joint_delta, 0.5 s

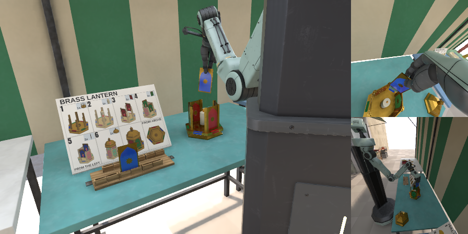R joints -35 29 108 -21 -102 33, 621 308 1094, 5 11 -99, 99 -13 4, 0, tips 20 46 148, 30 65 150, 9 63 150, -14 51 67. Torso joints 709. Base. Camera -468 139 1240, 90 28 -33, 28 -96 -6

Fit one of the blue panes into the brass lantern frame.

R520480460499560531500t501510497i499495498m499495497r500500500 B500500500
